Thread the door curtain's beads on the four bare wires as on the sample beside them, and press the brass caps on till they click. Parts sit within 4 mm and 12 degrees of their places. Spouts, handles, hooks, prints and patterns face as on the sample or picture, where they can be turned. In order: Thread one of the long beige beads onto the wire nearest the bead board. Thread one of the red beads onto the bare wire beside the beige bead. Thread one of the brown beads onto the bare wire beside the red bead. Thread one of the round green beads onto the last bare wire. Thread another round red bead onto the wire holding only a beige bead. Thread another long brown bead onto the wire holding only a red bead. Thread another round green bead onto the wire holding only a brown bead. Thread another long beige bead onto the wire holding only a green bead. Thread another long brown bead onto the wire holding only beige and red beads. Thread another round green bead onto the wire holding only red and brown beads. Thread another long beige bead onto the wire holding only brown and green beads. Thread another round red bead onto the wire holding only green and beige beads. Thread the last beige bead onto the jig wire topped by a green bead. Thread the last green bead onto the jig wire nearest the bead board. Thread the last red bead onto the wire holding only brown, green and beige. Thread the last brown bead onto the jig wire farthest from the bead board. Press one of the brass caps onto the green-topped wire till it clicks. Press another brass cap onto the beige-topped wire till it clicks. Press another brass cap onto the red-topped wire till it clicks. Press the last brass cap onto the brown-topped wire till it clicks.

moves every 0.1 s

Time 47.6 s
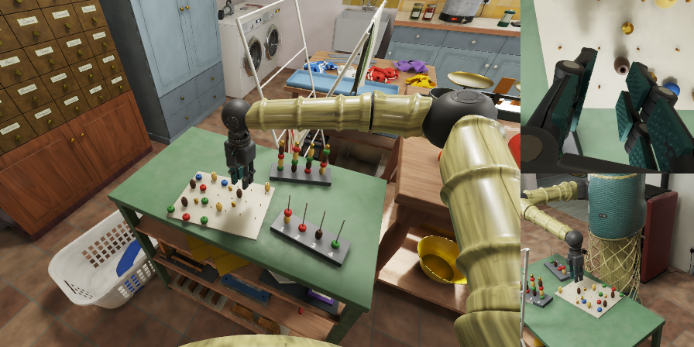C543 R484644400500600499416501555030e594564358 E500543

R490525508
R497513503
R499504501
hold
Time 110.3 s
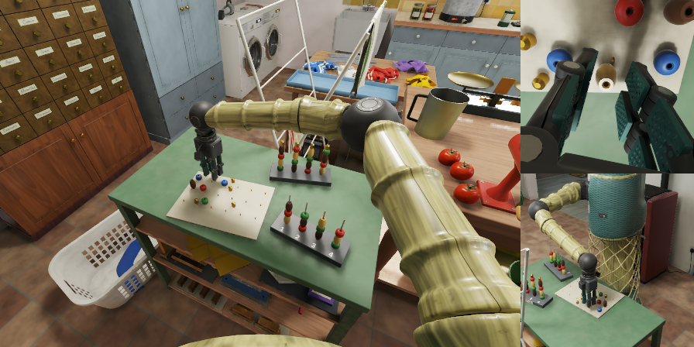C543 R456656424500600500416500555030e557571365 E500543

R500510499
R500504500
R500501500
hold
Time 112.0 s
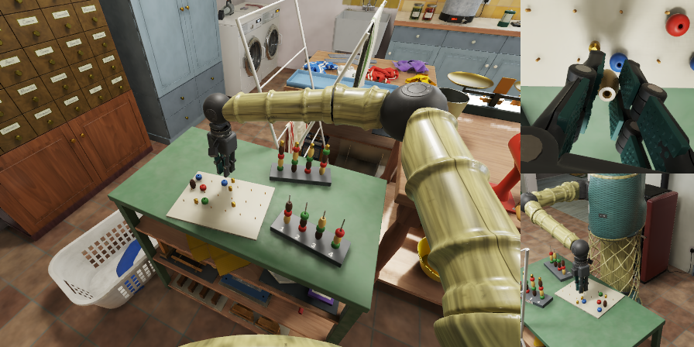C543 R472643414500600501416499555016e575561363 E500543

R541479474
R541479474
R541480473
R541481473
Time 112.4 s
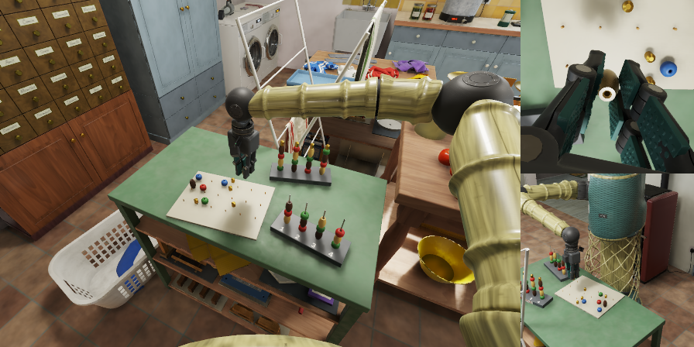C543 R490634403499600501416499555016e595554356 E500543

R541482473
R540483472
R540484471e542493478
R540484471e542494476
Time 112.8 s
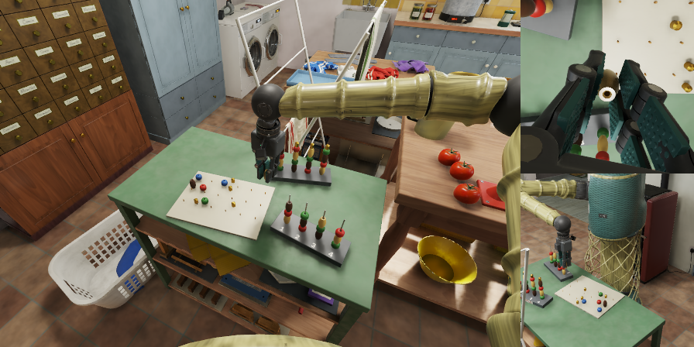C543 R507627391499600501416499555016e615549347 E500543

R541485471e543494473
R541487469e540495472
R539488468e540496470
R537491467e537498470
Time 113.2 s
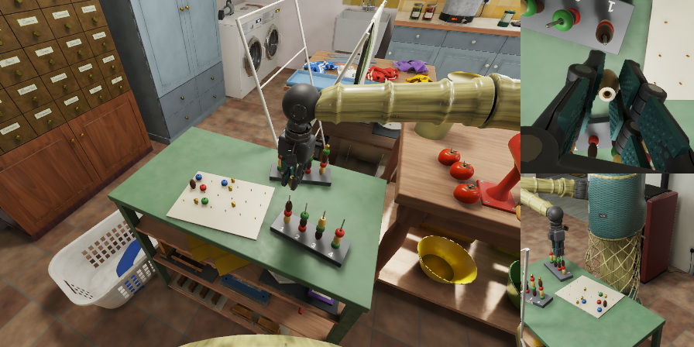C543 R524622377499600501416499555016e633547335 E500543

R533494468e534500471
R524498473e524502478
R513502480
R505502490
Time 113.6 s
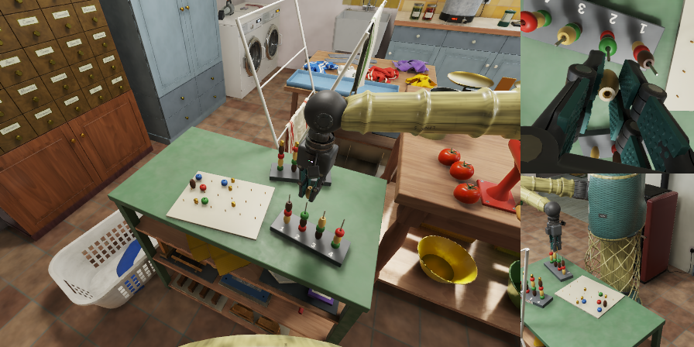C543 R533621367500600501416499555016e644547325 E500543

hold
hold
hold
R497501496
R495502493
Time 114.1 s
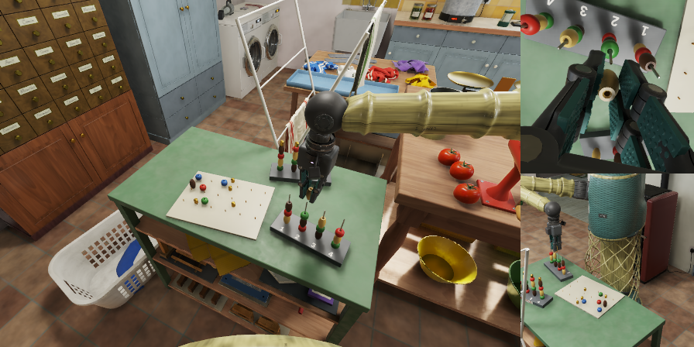C543 R533621366500600500416500555016e644547324 E500543

R495504494
R497506497
R499508499
R500510500
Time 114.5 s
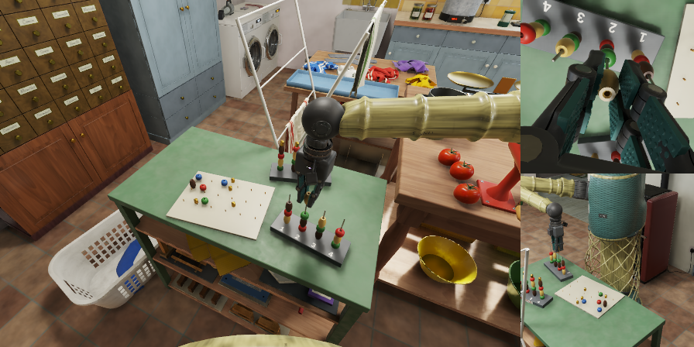C543 R532624365500600500416500555016e644548325 E500543

R500515499
R499520500
R499521500
R500518500
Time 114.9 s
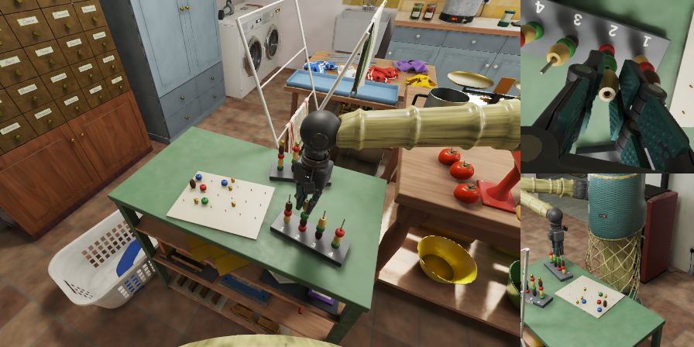C543 R532632365500600500416500555016e643551327 E500543

R500512500
R499506499500500500516
hold
R500500500
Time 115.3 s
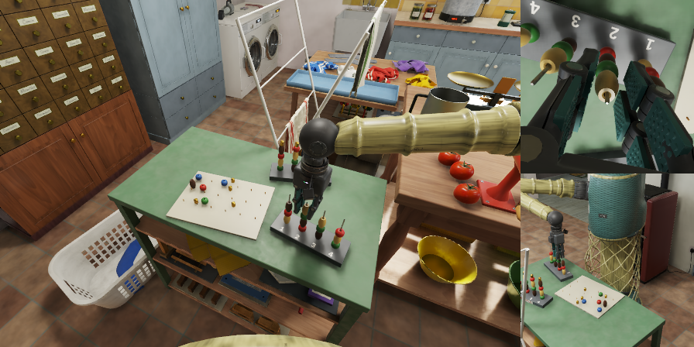C543 R532635365500600500416500555034e643553327 E500543

hold
hold
hold
R499490500e501499499
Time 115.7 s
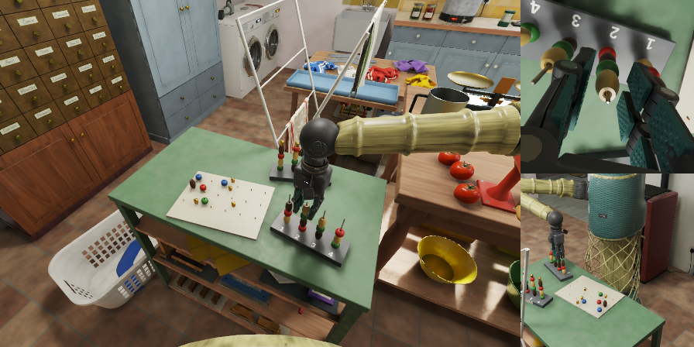C543 R532635365500600500416500555033e643553327 E500543

R499480500
R498472500
R495469501
R482474507
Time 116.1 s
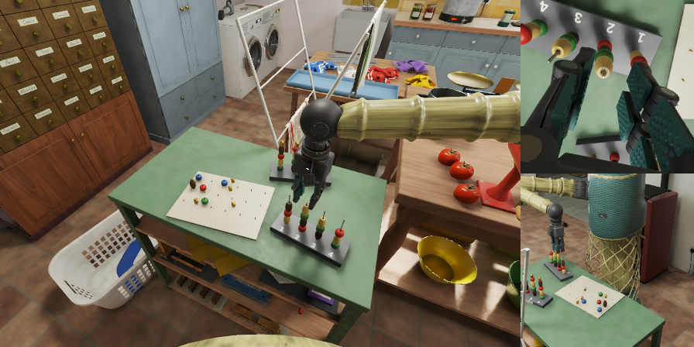C542 R530623366500600500416499555033e643548326 E500543

R468484512500501500500
R456494517500504499500e461494531
R451499518500508500500
R450503518500513500500
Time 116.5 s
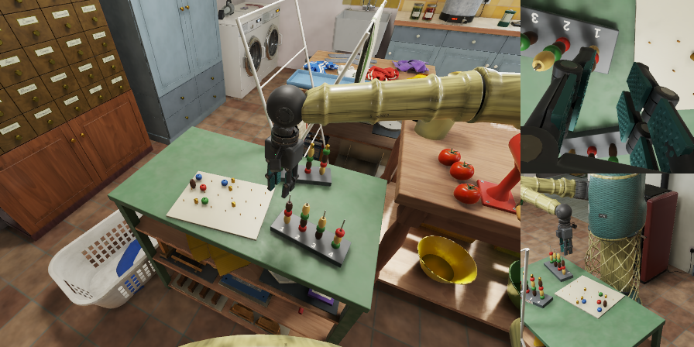C543 R511620372500600500421500562033e628544338 E500543

R451506519500518500500
R450510519501521500500
R450512519501522501500
R451513518501523501500e454506522
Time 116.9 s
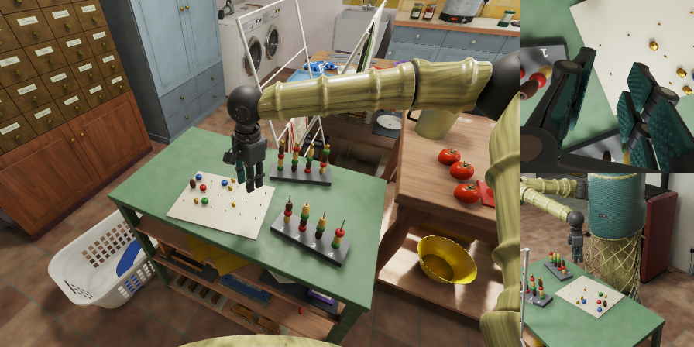C543 R490624381501600499444501583033e606543350 E500543

R452515518501525501500
R453518518501525500500
R454521518501525500500
R455524517501524501500
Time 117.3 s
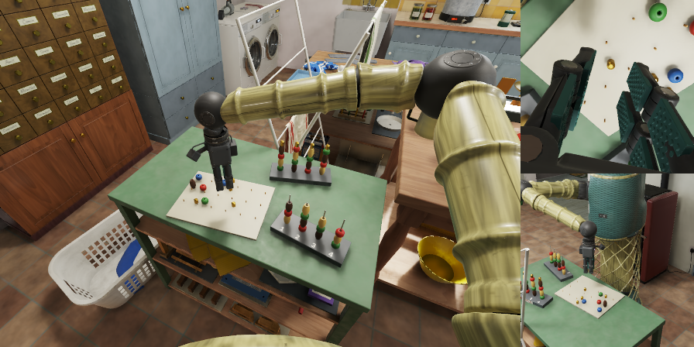C543 R469632389501600499478501598033e584546358 E500543

R458528516501522501500
R462532515501519501500
R467534513501516501500
R478530509501511500500
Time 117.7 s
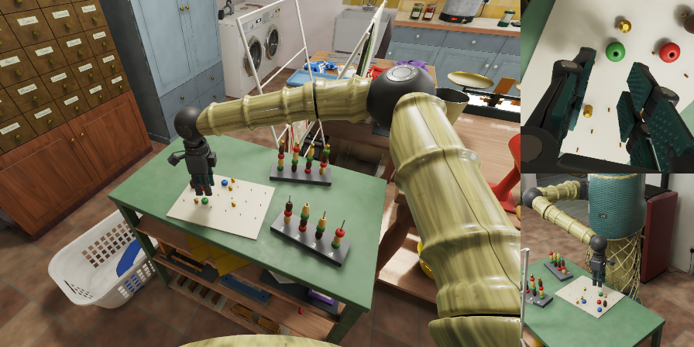C543 R453646394500600499505501600033e566553363 E500543

R488522506501507500500
R495512503
hold
hold
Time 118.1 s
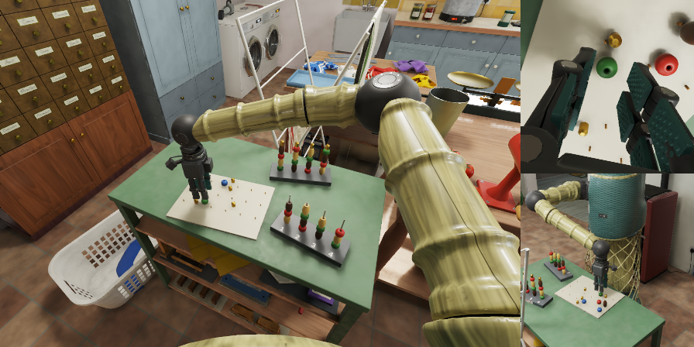C543 R451651396500600500509500600033e561557363 E500543

hold
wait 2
R501500500
hold
hold
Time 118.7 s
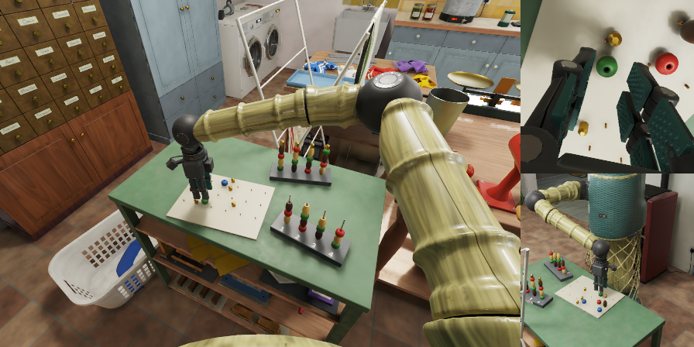C543 R451651396500600500509500600033e561557363 E500543

hold
R500510500
R500520500500499500500
R500522499500498500500
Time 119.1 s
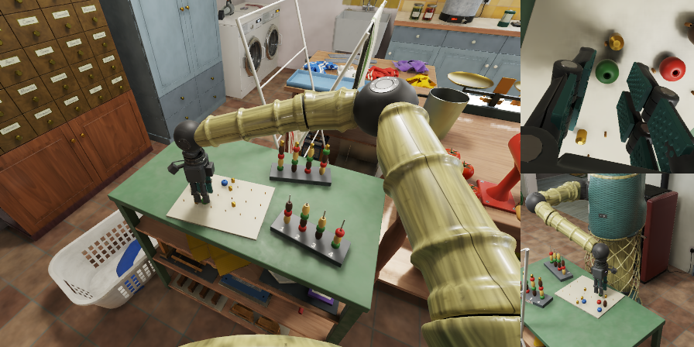C543 R452656396500600500508500600033e561559364 E500543

R500517500
R500510500
R500505500
hold
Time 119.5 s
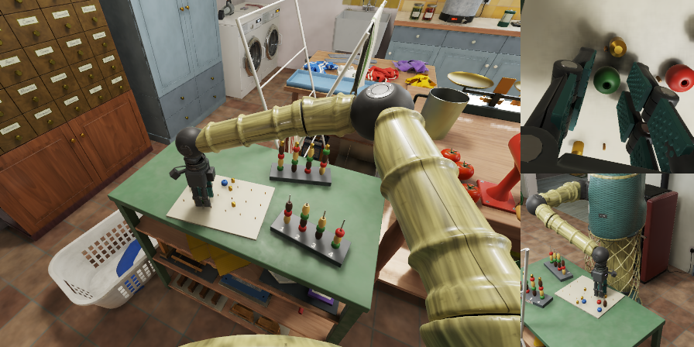C543 R451660396500600500507500600033e560562364 E500543

hold
R500499499500500500484
hold
R500500500
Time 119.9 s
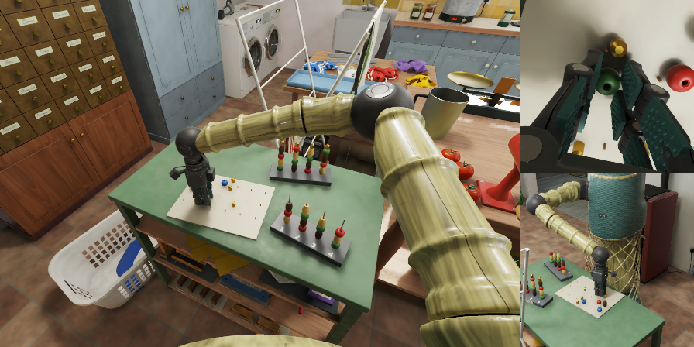C543 R451660396500600500507500600020e560562364 E500543

hold
hold
hold
R500492500
R503482499500499500500e507494499
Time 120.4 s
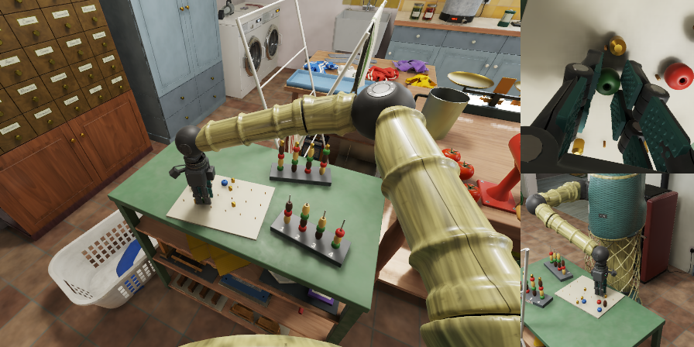C543 R452658396500600500507500600020e560561364 E500543

R514473495500496500500
R527469491500493500500
R536469489500488500500
R540472488499484500500
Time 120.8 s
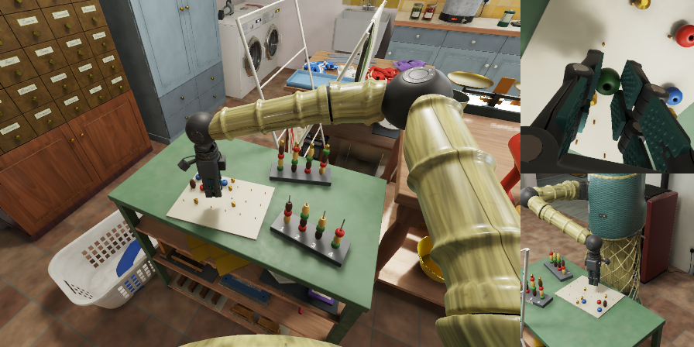C543 R464645392500600501493499600020e573554362 E500543

R543474487499480500500
R544475487499478500500
R545477486499476499500
R546478486499475499500
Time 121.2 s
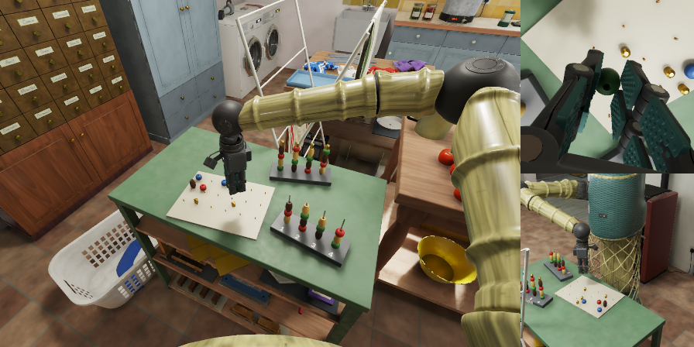C543 R483635386500600501460499592020e593548356 E500543

R546479486500475499500
R546480486500476499500e547495479
R547482486499477499500
R547484486499478499500
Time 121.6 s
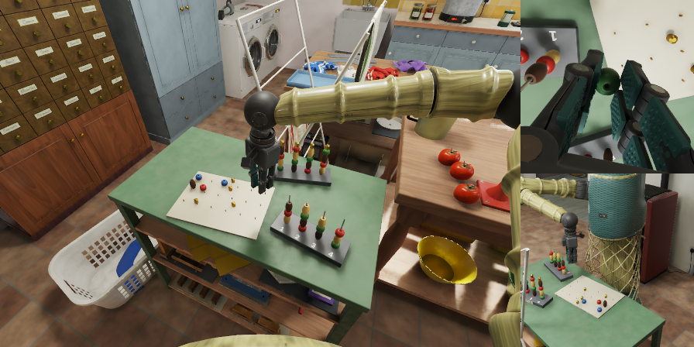C543 R504626380500600501431499572020e614545346 E500543

R546486486499480499500
R543488486499484500500
R535494489499489500500
R524498493500493499500
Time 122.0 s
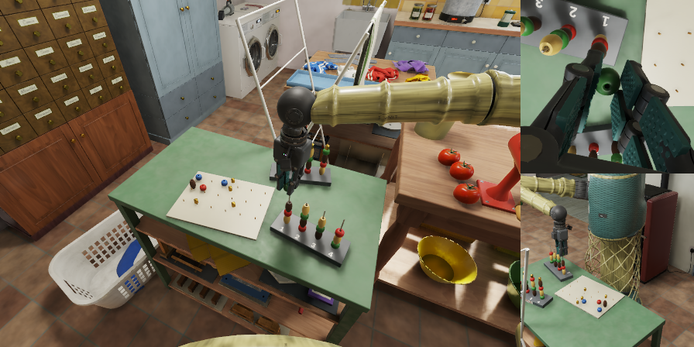C542 R520622375499600500417499556020e631544335 E500543

R511500497
hold
hold
R500499500
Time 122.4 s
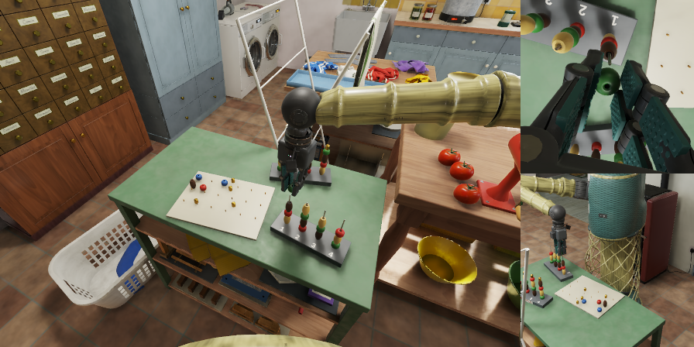C543 R522622374500600500416500555020e633544334 E500543

hold
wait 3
R499500500
hold
hold
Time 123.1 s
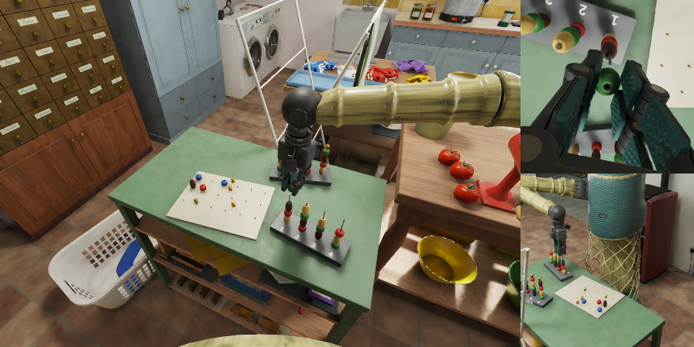C543 R522622374500600501416500555020e633544333 E500543

hold
R497501495e500504501
R495502492
R496504494
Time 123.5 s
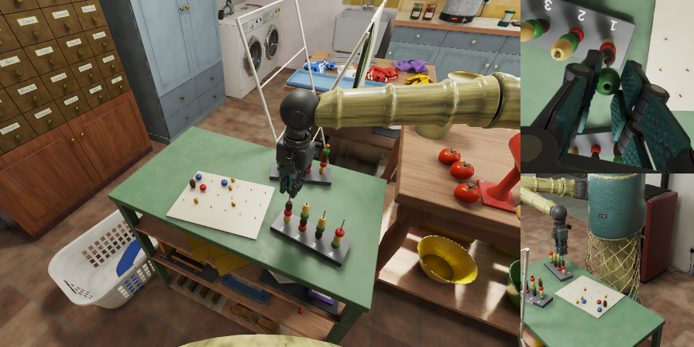C543 R521622372500600501416500555020e633545334 E500543

R498505498499500500500
R499508499
R500511500
R500515500
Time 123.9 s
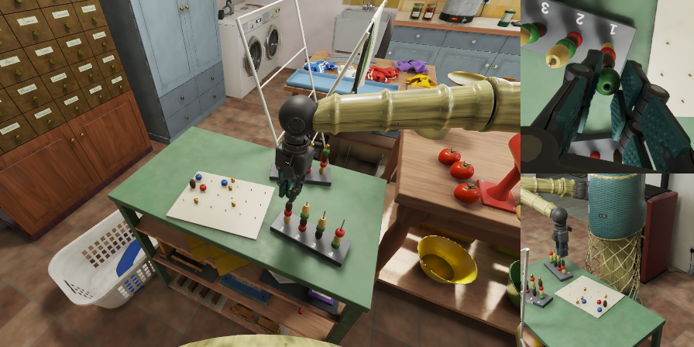C543 R521627372500600500416500555020e632546335 E500543

R500518500
R499514500
R499507500501500500513
hold
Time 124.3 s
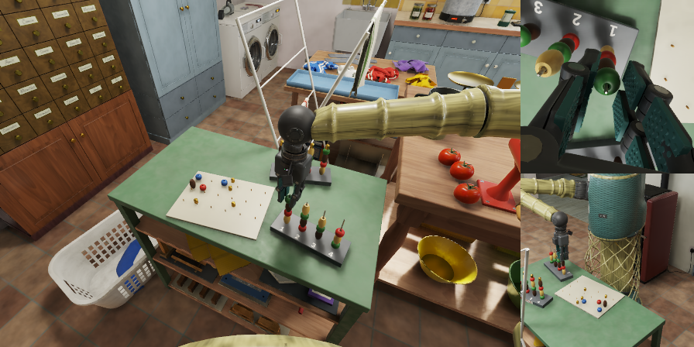C543 R520632372500600500416500555033e632549336 E500543

hold
hold
R500500500
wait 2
R500491500499498500500
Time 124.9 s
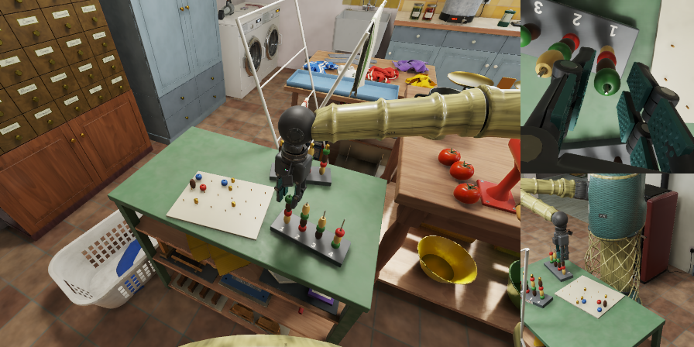C543 R520632372500600500416500555033e632549336 E500543

R498480501499496500500
R493470503500494500500
R486468506500492500500e490488504
R473478513500489500500e479493514
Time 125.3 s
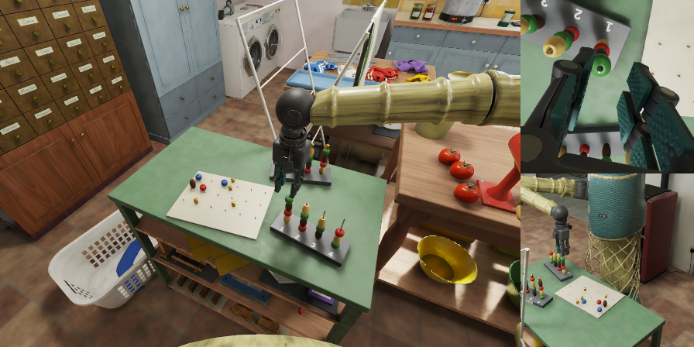C542 R518620374500600500412500547033e630544336 E500543

R462492519500486500500e465497523
R456505522500484500500e458502527
R454513521500483500500e458509527
R455518521501482500500
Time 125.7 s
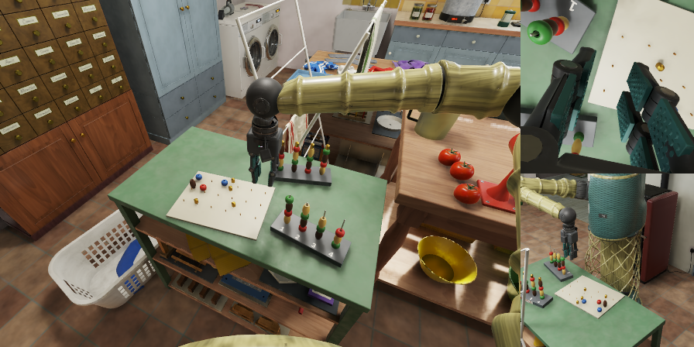C543 R500621382500600499403500526033e613545347 E500543

R456522522501481500500
R456524522501480500500
R457525521501480501500
R457525521501481501500
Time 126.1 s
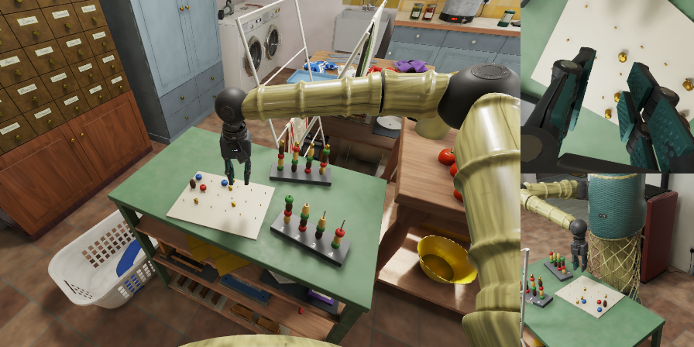C543 R481631392500600499400500497033e594551356 E500543

R458526521501481501500
R458526521501482500500
R458527520501484500500
R459526519501486501500
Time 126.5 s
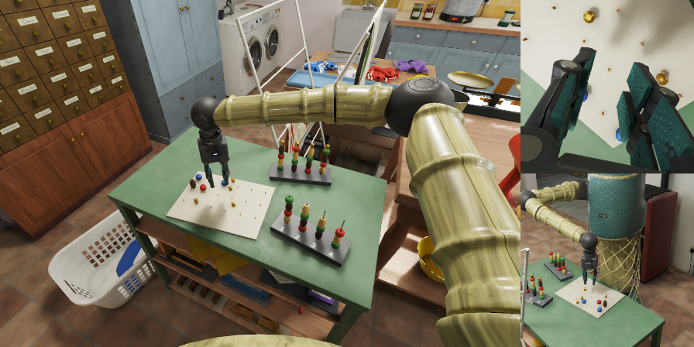C543 R463642401501600499404500470033e574560363 E500543

R461524519501488501500
R469518516501492501500
R479511510501495500500
R490505505
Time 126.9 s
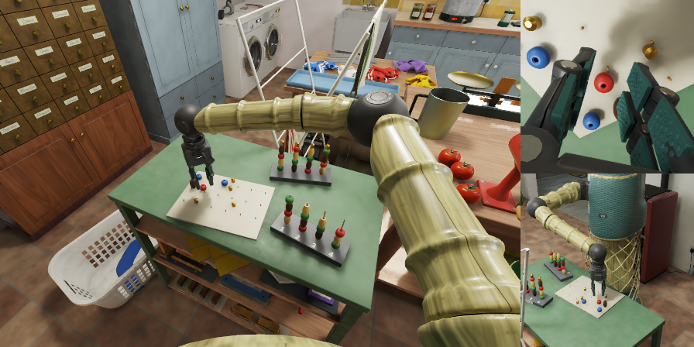C543 R449650407500600499409500458033e559567364 E500543

hold
hold
hold
hold
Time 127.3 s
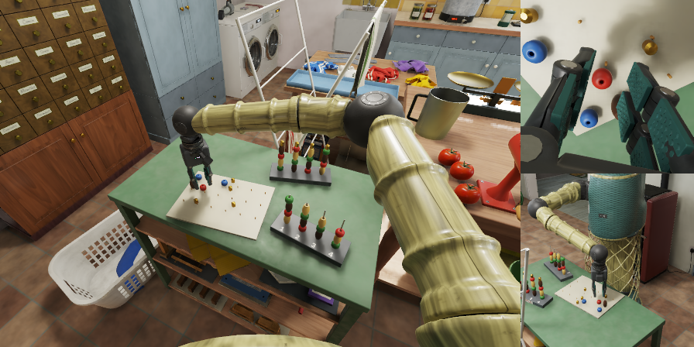C543 R449650408500600500409500458033e558567365 E500543

R500512500
R501522500500501500500e499515501
R501525500e499517501
R500519500500501501500
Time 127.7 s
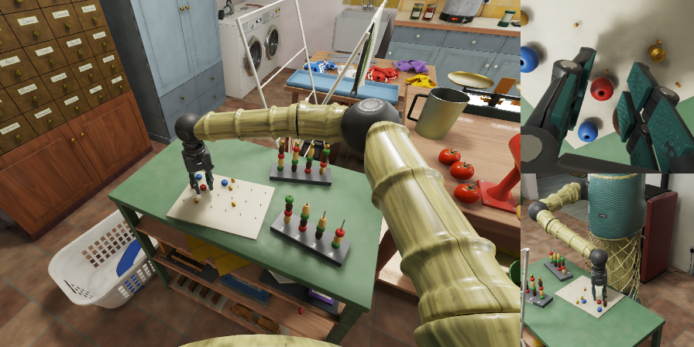C543 R449658408500600500409500458033e557572365 E500543

R499511500
R500505500
R500502500
hold
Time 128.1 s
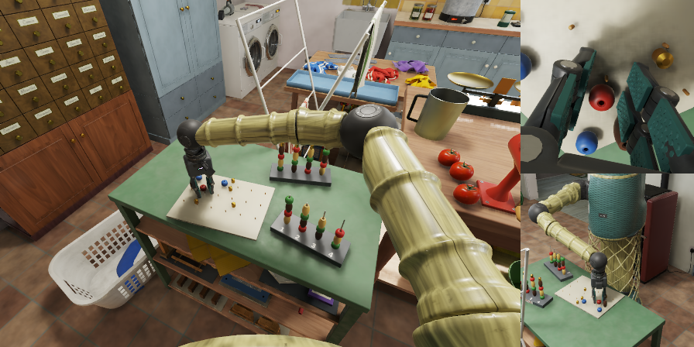C543 R449662408500600500409499459033e557574365 E500543

R500500499500500500486
hold
hold
hold
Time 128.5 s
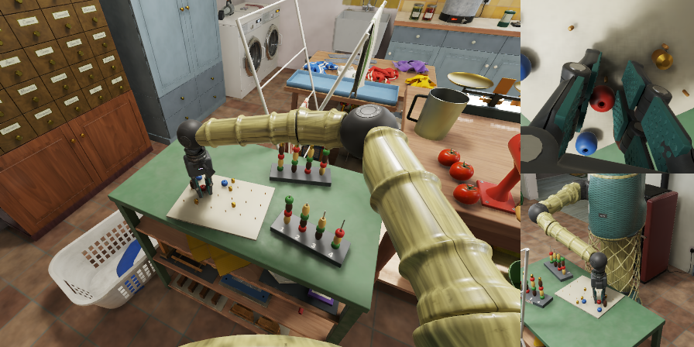C543 R449662408499600500409499459023e557574365 E500543

hold
hold
R500491500
R502480499
R511470494500503500500
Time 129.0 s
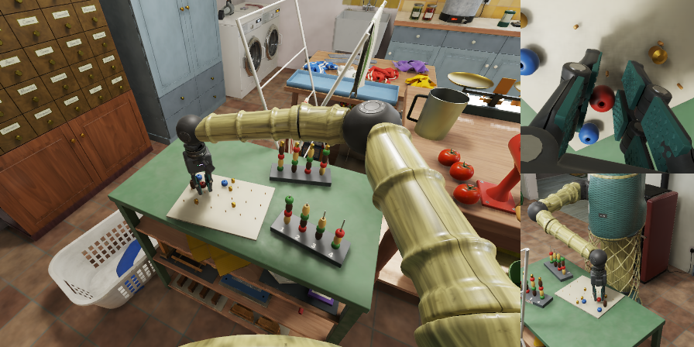C543 R450656407499600500409499459023e558572365 E500543

R522466487500505500500
R531466483500507500500
R537470480499510499500
R540474479499512499500
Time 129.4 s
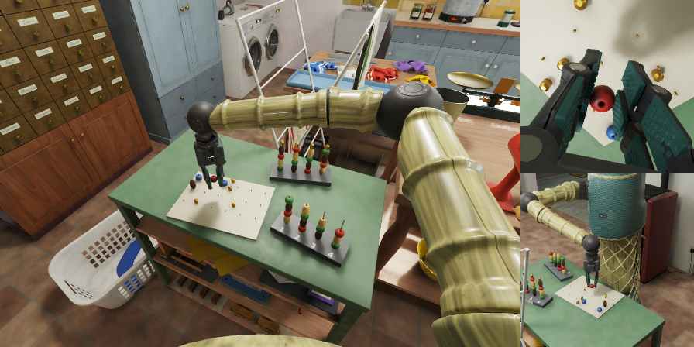C543 R464642400500600501404500471023e573561363 E500543

R541476478499513500500
R542478477499514500500
R543480476499515499500e546487485
R543481476499516499500
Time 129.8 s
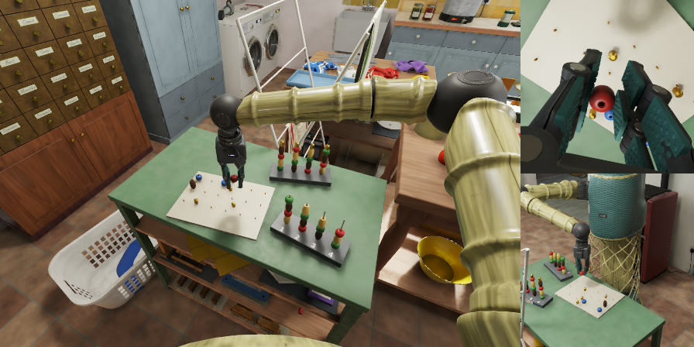C543 R482633390500600501400500492023e593553357 E500543

R543483476499516500500
R544484476499516500500
R544486475499517499500
R544486475499517499500
